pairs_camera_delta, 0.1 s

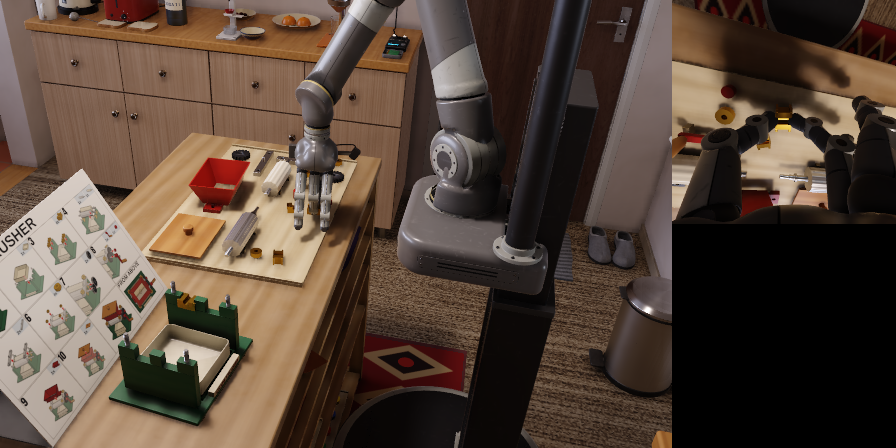R -52 -49 1625, -4 88 48, -5 48 -88, 13, tips 0 -20 175, 30 97 176, 0 16 177, -30 96 176. Base. Camera 877, 4 -85 -53

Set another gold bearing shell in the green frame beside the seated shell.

position x=-1 y=-5 z=-6 rotation rx=-0.1 ry=+0.0 rz=+0.0 grip=-13 thumb thumb_x=+0 thumb_y=+19 thumb_z=-8 index index_x=+0 index_y=-2 index_z=+0 middle middle_x=+0 middle_y=-29 middle_z=-15 ring ring_x=+0 ring_y=-1 ring_z=+1 | base forward=+0 left=+0 turn_left=+0.0
